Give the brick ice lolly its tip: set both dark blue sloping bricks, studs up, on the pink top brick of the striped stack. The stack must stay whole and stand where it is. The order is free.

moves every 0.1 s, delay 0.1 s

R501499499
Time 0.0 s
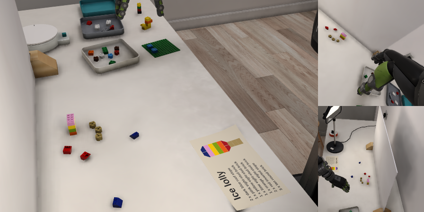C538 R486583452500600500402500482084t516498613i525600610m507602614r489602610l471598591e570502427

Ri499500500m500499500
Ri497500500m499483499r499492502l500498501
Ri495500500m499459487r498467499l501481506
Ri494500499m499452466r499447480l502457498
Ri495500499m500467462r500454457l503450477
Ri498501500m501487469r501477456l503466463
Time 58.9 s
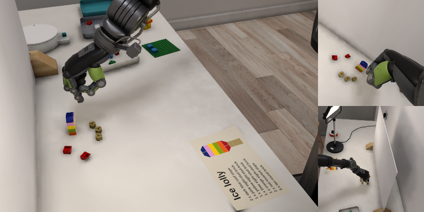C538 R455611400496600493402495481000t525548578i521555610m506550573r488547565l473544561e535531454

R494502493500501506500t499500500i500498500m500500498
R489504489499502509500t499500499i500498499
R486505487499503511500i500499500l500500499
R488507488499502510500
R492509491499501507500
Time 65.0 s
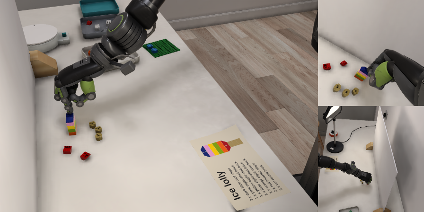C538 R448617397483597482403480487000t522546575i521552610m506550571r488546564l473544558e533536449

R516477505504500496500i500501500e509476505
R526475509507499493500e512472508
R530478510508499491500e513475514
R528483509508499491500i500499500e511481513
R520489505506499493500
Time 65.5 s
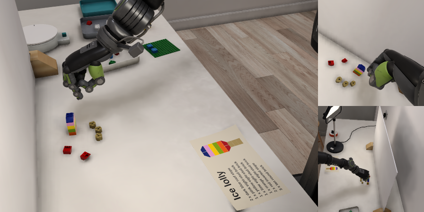C538 R457607400491599490402490485000t522547576i521553609m506550571r488546564l473544558e539524453

R511494502
Ri500500501
hold
hold
Rt500500502i500502501m500500501
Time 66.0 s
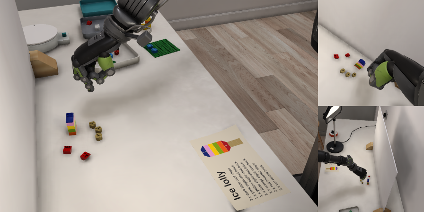C538 R461605402496600494401495484000t522546575i521553610m506550571r488546564l473544558e539523454

Rt499498513i499514503m499500510r500498504l500500501
Rt496482532i500526504m499510530r500499524l500498511
Rt495461536i502538501m499535541r499518543l499509530
Rt495456525i503534497m501551532r499544543l496534537
Ri504522496r499551525l497553522
Rt499483500i503513497m501522502r502539505l497547504
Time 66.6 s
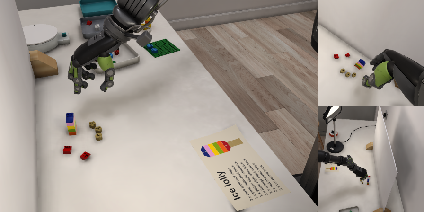C538 R461605401496600494401495484063t517510614i522591612m506587615r487571611l471560594e539523454

Rt500492499m500508499r502519497l501526494
Rr502509498
Rl501503498
Rm500501500
Rr500502499
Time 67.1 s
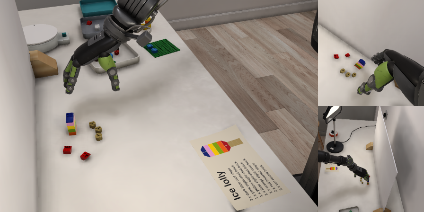C538 R461605402496600494401495484084t516498613i525600610m506602614r489601610l471596592e539523454

hold
Rr500501500
hold
hold
hold
hold
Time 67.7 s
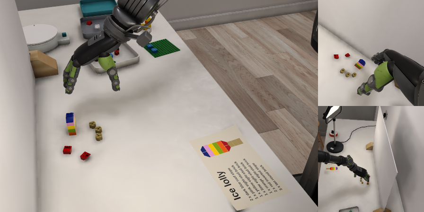C538 R461605401496600494401495484084t516498613i525600610m506602614r489602610l471596592e539523454

hold
hold
hold
hold
hold
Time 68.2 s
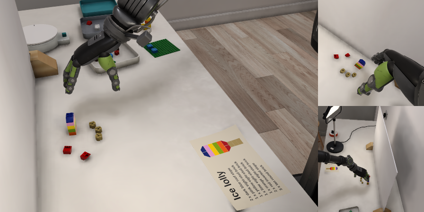C538 R461605401496600494401495484084t516498613i525600610m506602614r489602610l471596592e539523454

done
